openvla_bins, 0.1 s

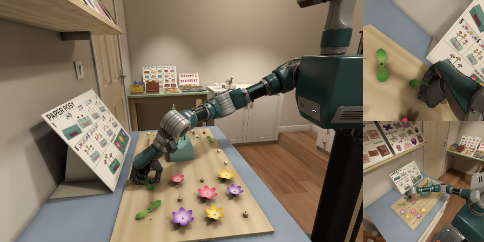R -112 207 640, 4 95 32, -100 7 -7, 2, tips 17 34 107, 18 59 108, 6 43 75, -10 40 66, -21 39 60. Base. Camera 404, -3 -95 -32

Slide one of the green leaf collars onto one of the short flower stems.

128 128 128 128 128 128 2 129 129 128 129 127 128 129 128 126 128 128 126 128 128 126 128 128 128
